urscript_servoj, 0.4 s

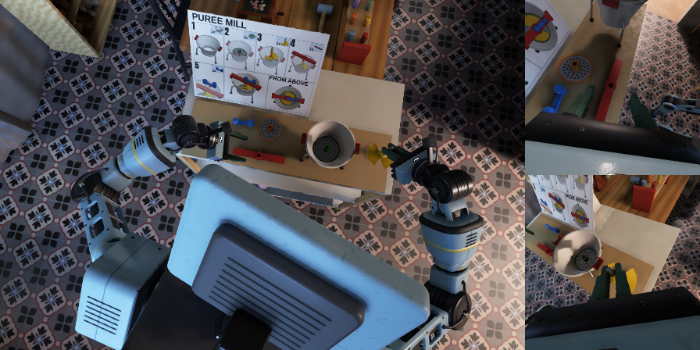R joints 76 43 -35 95 -103 72 -19, 617 -222 205, 44 56 -70, 79 -61 0, 11. L joints 55 52 -37 111 -96 63 -36, 486 186 95, 22 -67 -70, -95 -31 -1, 62. Torso joints 422. Base. Camera 265 27 1073, 17 7 -98, 38 -93 0
servoj([1.3240, 0.7536, -0.6164, 1.6636, -1.7992, 1.2588, -0.3306]) # right
rq_move(230) # right
servoj([0.9625, 0.9065, -0.6410, 1.9460, -1.6704, 1.0945, -0.6282]) # left
rq_move(110) # left
set_torso([0.422])
set_base([0.000, 0.000, 0.0000])

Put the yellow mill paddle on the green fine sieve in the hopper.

servoj([1.3702, 0.6694, -0.6754, 1.8072, -1.8499, 1.3063, -0.1767]) # right
rq_move(255) # right
servoj([0.9632, 0.9063, -0.6415, 1.9471, -1.6720, 1.0951, -0.6260]) # left
set_base([0.000, 0.000, 0.0002])
